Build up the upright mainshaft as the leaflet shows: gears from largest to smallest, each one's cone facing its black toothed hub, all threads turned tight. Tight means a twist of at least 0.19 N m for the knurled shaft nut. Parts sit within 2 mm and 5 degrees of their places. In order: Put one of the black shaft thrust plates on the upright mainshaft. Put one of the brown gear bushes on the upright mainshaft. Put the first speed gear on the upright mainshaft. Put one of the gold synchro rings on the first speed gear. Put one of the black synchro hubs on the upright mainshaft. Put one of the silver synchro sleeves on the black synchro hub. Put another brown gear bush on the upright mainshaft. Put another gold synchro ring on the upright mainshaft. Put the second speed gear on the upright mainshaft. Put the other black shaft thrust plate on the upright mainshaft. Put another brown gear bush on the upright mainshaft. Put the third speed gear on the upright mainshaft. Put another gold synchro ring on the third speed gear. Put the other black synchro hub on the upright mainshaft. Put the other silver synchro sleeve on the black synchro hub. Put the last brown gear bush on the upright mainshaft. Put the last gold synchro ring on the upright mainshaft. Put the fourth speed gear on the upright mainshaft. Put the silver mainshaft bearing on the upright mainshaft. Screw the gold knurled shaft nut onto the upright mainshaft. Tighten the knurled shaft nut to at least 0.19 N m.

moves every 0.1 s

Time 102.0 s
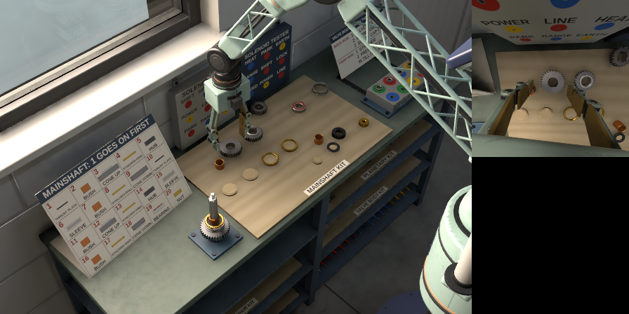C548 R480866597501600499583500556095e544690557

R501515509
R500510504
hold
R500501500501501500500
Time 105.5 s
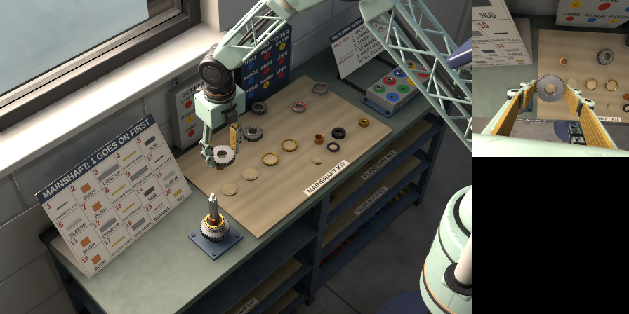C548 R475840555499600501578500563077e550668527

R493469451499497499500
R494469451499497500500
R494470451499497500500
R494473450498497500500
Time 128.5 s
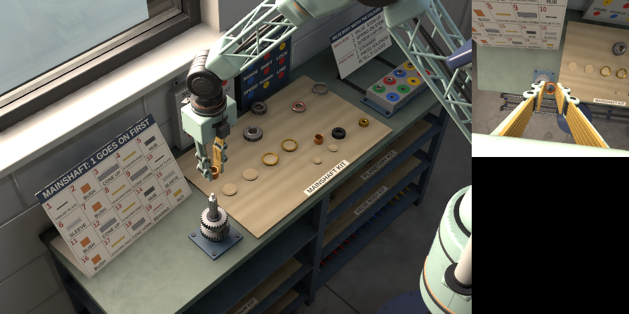C548 R471820521499600501572499569029e558657506

R499503465
R499511477
R500511486
R500508493
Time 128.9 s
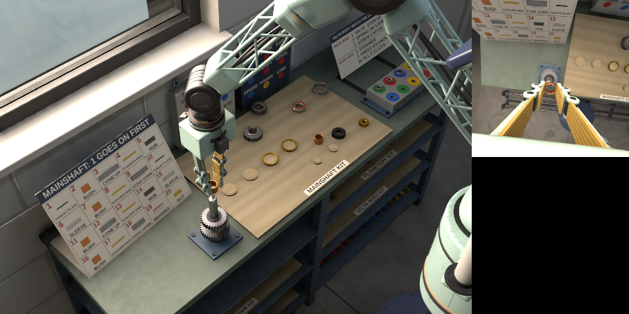C548 R471823512500600501572499569029e556658501

R500506496
hold
R500501499
hold
hold
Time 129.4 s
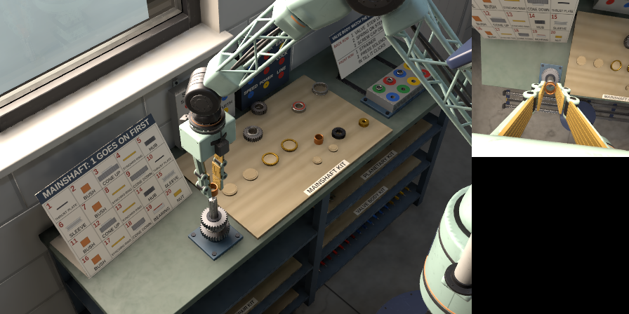C548 R471824511500600500572500569029e555658501

hold
R500508500
R500517500
R499520500
R499516500
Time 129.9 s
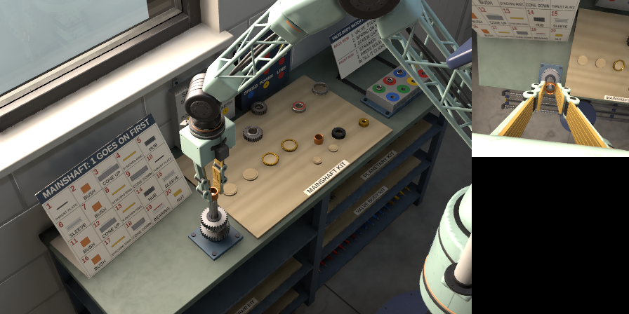C548 R470830511501600500572500569029e552661501

R500513500
R500517500
R500527500
R500537500
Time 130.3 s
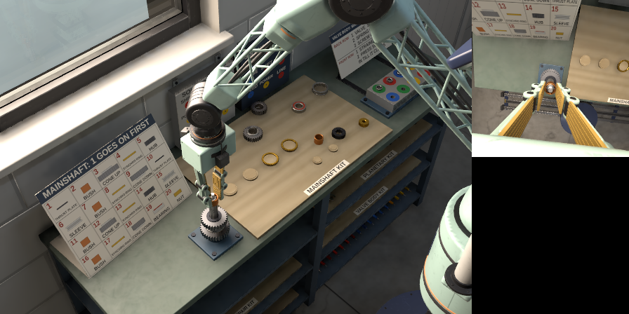C548 R470837512500600500572500569029e548664502

R500537500
R501528500
R501517500
R501510500
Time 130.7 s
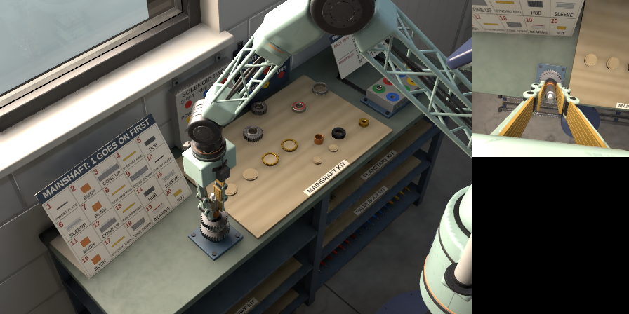C548 R470850512500600500572500569029e541671503

R500504500
R500501500
hold
hold
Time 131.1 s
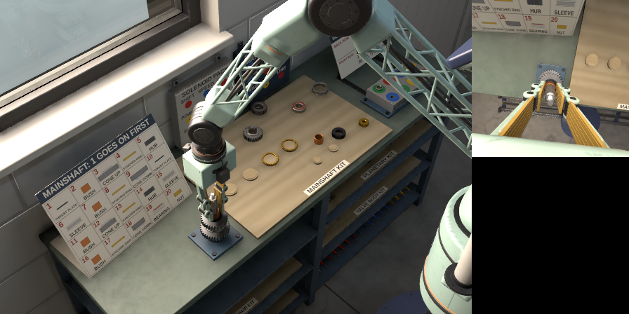C548 R470851512500600500572500569029e541672503

R500500500500500500513
hold
hold
hold
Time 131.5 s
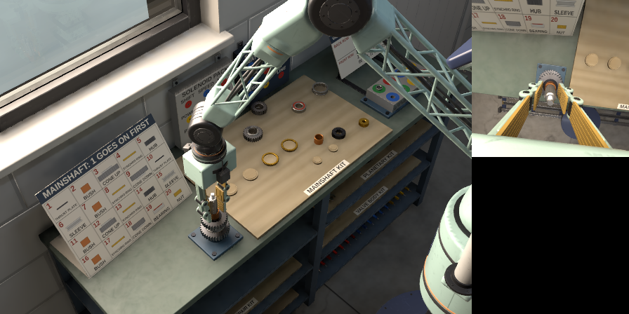C548 R471851512500600500572500569043e541672503

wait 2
R500489500500500500540
R500477500500500500540
R500460500500500500540
R500451501500500500540
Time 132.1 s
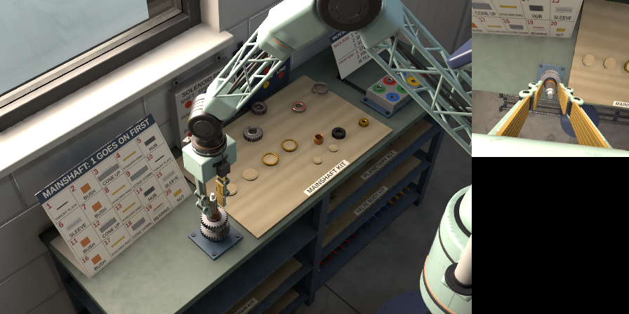C548 R470842512500600500572500569043e546667502

R503446509500500500540
R507450520500500499540
R511469537500500499537
R514488550
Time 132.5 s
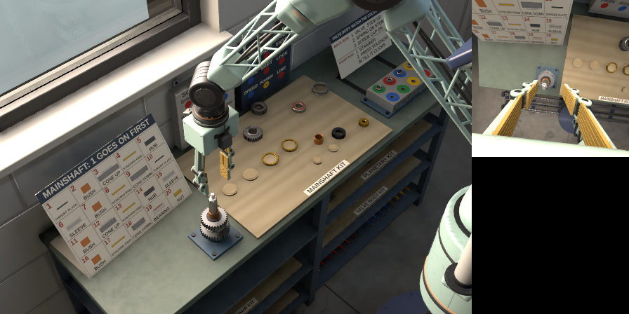C548 R473823519499600500572500569076e558657505

R516505557
R515513557
R515519555
R515523555
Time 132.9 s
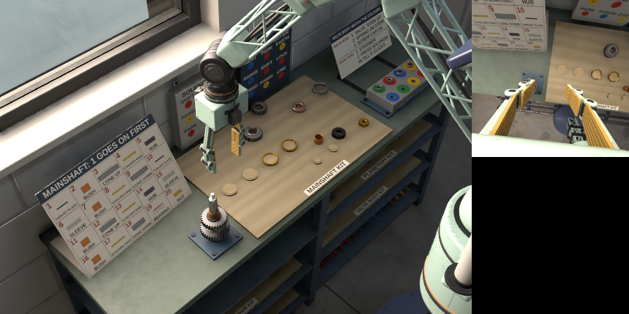C548 R479827542499600499572501569085e559659518

R516525554
R516526553
R515527552
R515527552
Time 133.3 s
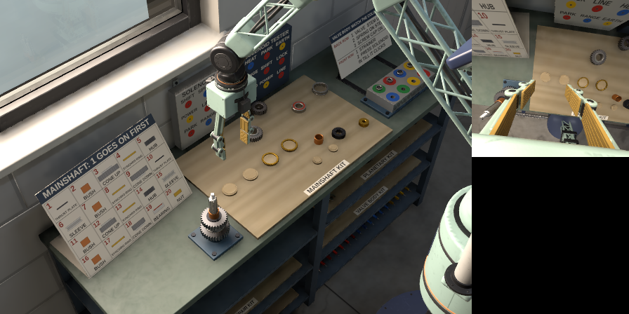C548 R485837564500600499572501569085e557665532

R515527552
R515526552
R515527553
R515527552
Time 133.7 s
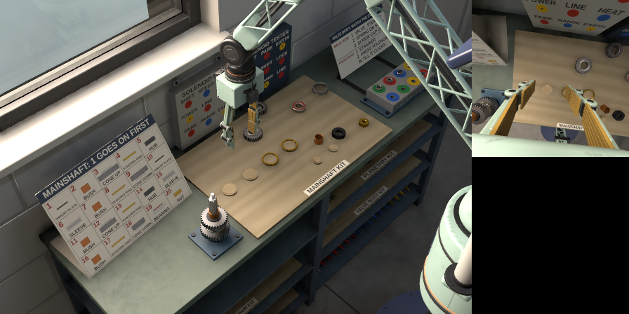C548 R490848585500600499572501569085e555672547

R515527552
R515527552
R514527551
R513528547
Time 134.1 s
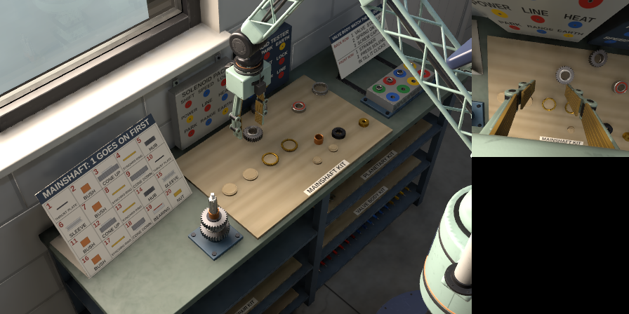C548 R496858606500600499572501569085e555682563

R510526535
R507522523
R504517511
R501511505
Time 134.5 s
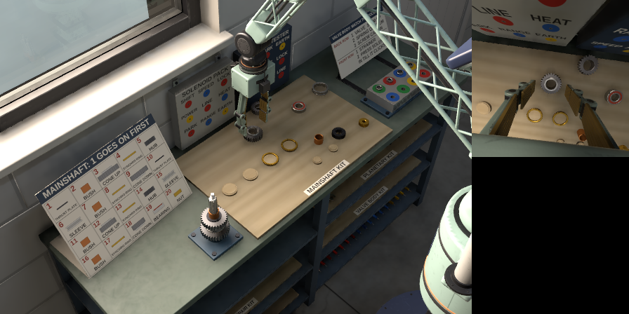C548 R499867617500600499572501569085e555689572

R500505501
hold
hold
R500507500
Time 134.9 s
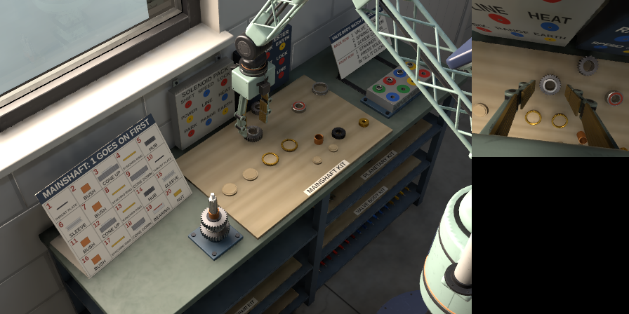C548 R499869617500600500572500569085e554690572

R500514500
R500518500
R500516500
R500512500
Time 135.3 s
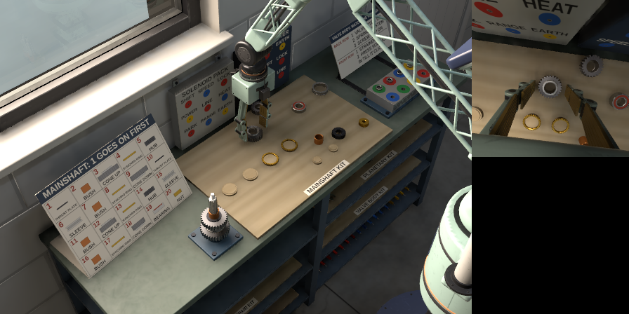C548 R499875617500600500572500569085e552694573

R500509500
R500504500
hold
hold
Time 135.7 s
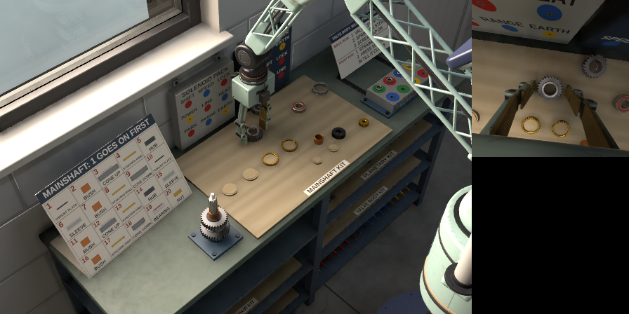C548 R499877617500600500572500569085e551695574

R500499500500500500476
hold
hold
hold
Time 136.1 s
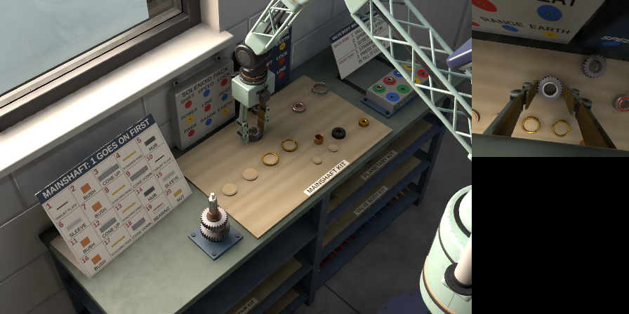C548 R499877617500600500572500569068e551695574

hold
hold
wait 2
R500490500500500500490
R499478497
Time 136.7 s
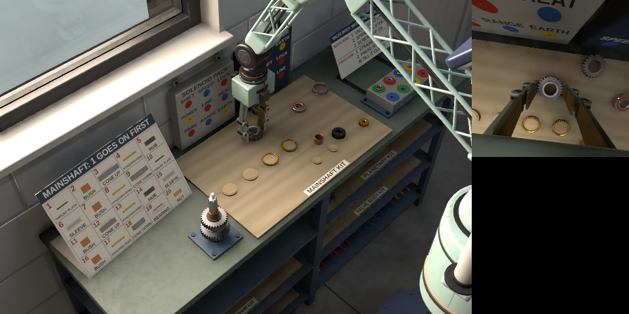C548 R499875617500600500572500569068e552695574

R495465485
R492461471
R488464457
R486469451
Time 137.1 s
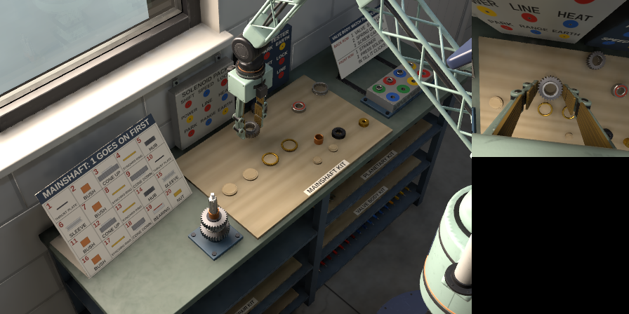C548 R496861604499600501572500569068e554683563

R485475448
R485474447
R485474447
R485474447
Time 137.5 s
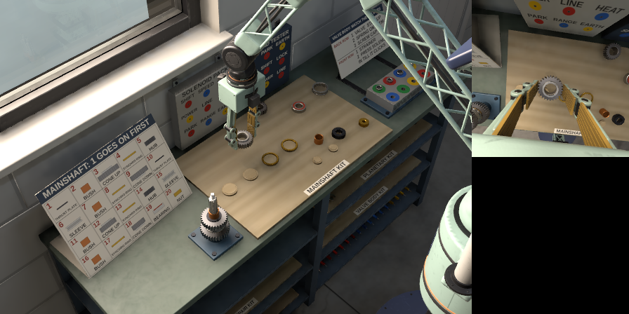C548 R490850583500600502572499569068e554674547

R485474447
R485473447
R485474447
R485474448
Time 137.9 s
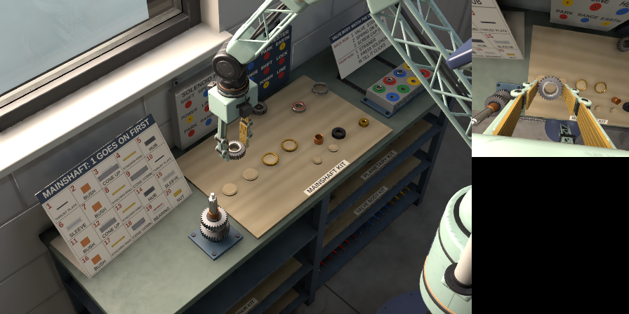C548 R484840561500600502572499569068e555666532

R485474448
R484473448
R484474447
R484474447
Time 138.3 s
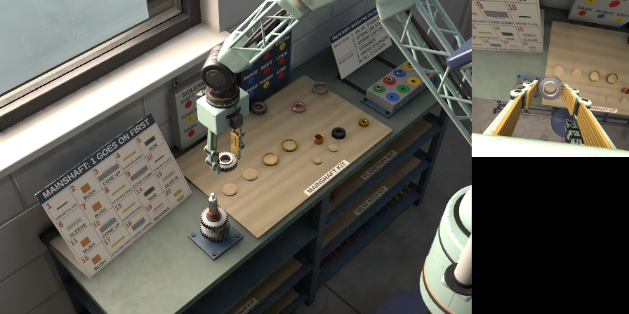C548 R478830540500600502572499569068e557660518

R485476446
R485480447
R486489451
R487498459
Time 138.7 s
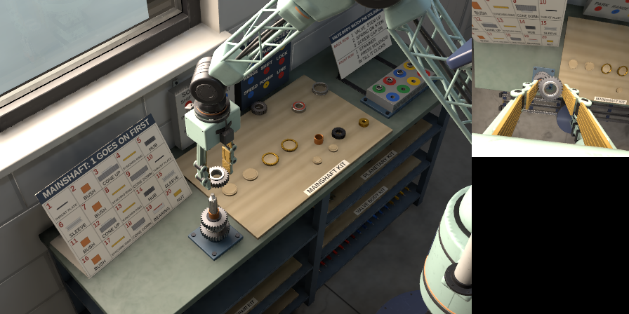C548 R473823519500600502572499569068e558657505

R490505471
R494507481
R497505490
R499503495
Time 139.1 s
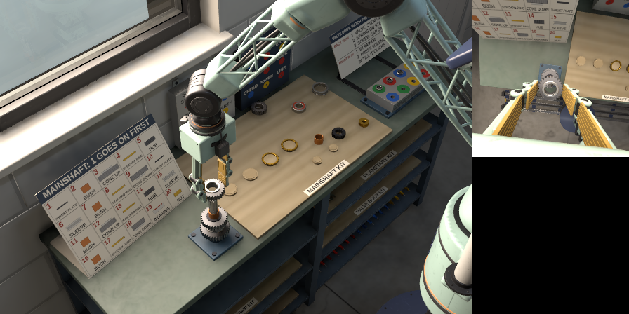C548 R471826512500600501572499569068e555659501

R499501498
hold
hold
hold
R500508500
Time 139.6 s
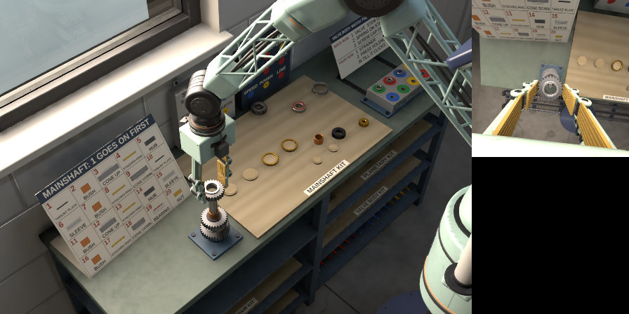C548 R470826511500600500572500569068e554659501

R500519500
R500533500
R501538500
R500536500
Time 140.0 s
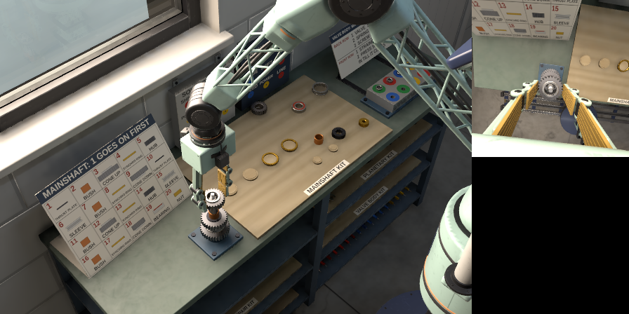C548 R470838511500600500572500569068e548665502

R500528500
R501518500
R501512500
R500511500
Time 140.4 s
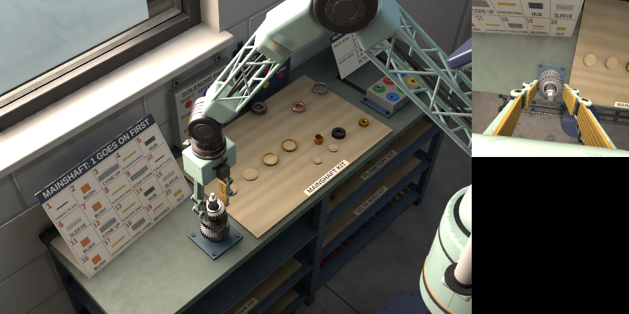C548 R471847511500600500572500569068e543670502

R500513500
R500512500
R500508500
hold
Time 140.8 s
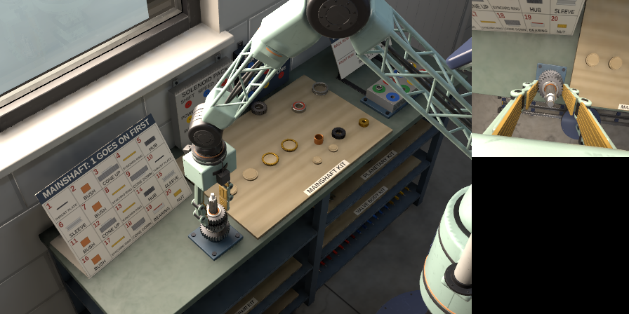C548 R471852511500600500572500569068e540672503

R500501500
hold
hold
R500499500
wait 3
R500500500500500500513
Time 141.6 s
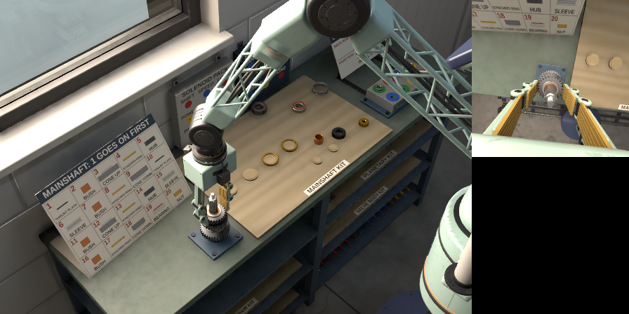C548 R471852511500600500572500569068e540672503

hold
hold
hold
hold
hold
